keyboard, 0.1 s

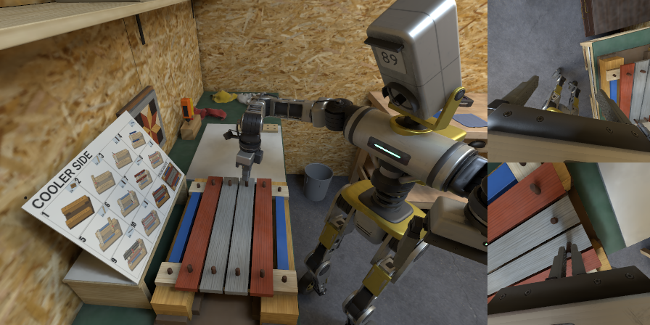R 3 548 657, -8 100 3, 35 0 94, 11. L 289 348 183, 0 100 0, -86 1 51, 110. Base. Camera 737, -1 60 80, 100 1 0

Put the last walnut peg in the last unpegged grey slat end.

R> f6 x10
